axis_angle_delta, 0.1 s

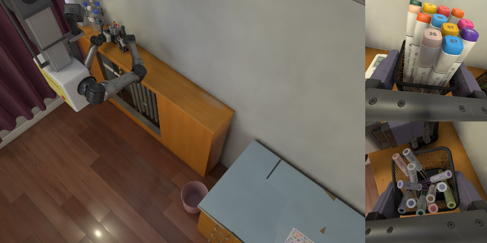R 579 210 1010, 14 70 -70, 98 -19 1, 79. L 593 358 1005, 97 8 -21, 8 -100 0, 79. Base. Camera -347 -1279 2597, 38 35 -85, 69 -73 1

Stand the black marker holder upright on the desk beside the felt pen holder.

right position: 0.0 0.0 0.1; rotation: 1.00 -0.04 0.08 0.1; gripper: 7.3
left position: -0.4 -0.1 0.7; rotation: -0.01 -0.19 -0.98 1.3; gripper: 7.3
base: 0.0 0.0 0.0
